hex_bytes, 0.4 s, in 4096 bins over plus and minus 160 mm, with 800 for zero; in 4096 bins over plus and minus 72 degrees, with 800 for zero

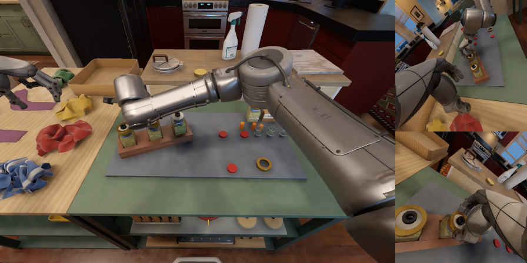R -187 452 501, -1 100 0, 13 0 99, 50, tips 13 16 134, 26 82 136, 7 83 135, -11 46 60. L -476 292 410, 0 100 0, -85 0 -53, 67, tips 12 -9 134, 25 -93 136, 7 -93 135, -11 -43 71. Base. Head 0 46. Camera 597, 0 72 69, 100 0 0

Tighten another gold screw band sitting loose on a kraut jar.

81E8038018077FC96EAA18008008008008008008008008008008008008037FD7FE80080080058D800800800800800800800800800800800800800800800800800
